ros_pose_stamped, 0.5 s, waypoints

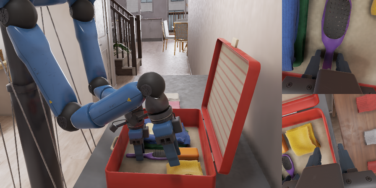R 585 -290 161, 27 3 -96, 8 -100 -1, 42. L 419 -83 21, 9 1 -100, 15 -99 0, 39. Base. Camera 673 -924 574, -26 91 -32, 96 26 -4
right_pose: {position: {x: 0.5847, y: -0.2899, z: 0.1613}, orientation: {x: -0.989, y: -0.039, z: -0.139, w: 0.008}}
right_gripper: {position: 0.0420}
left_pose: {position: {x: 0.4193, y: -0.0828, z: 0.0206}, orientation: {x: -0.996, y: -0.078, z: -0.046, w: 0.004}}
left_gripper: {position: 0.0388}
base: {forward: 0.0000, left: 0.0000, turn_left: 0.000}

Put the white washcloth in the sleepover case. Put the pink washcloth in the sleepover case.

right_pose: {position: {x: 0.5661, y: -0.2521, z: 0.1585}, orientation: {x: -0.990, y: -0.027, z: -0.137, w: -0.007}}
right_gripper: {position: 0.0560}
left_pose: {position: {x: 0.4308, y: -0.0647, z: 0.1025}, orientation: {x: -0.994, y: -0.066, z: -0.092, w: -0.002}}
left_gripper: {position: 0.0558}
base: {forward: 0.0000, left: -0.0001, turn_left: 0.000}
